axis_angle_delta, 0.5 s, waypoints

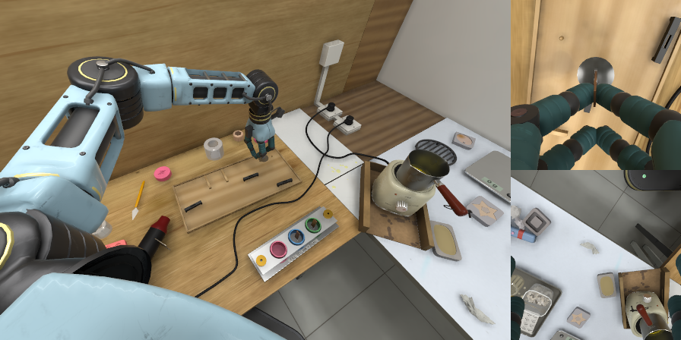R 271 -411 470, 0 0 -100, 0 100 0, 112, tips 19 -66 131, 19 66 131, -19 66 131, -19 -66 131. L 549 225 131, 1 0 -100, -41 -91 0, 0, tips 18 5 131, 19 -7 131, -19 -5 130, -19 6 130. Base. Head 26 51. Camera 121 32 626, 56 27 -78, 44 -90 0

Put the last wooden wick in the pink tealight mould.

right position: 0.0 0.0 0.0; rotation: -0.28 -0.96 -0.01 0.1
left position: -10.4 -8.0 2.8; rotation: -0.01 0.02 1.00 36.1; thumb: 0.0 -0.9 -0.4; index: 0.0 1.4 -0.7; middle: 0.0 1.1 -0.5; ring: 0.0 -1.1 -0.5
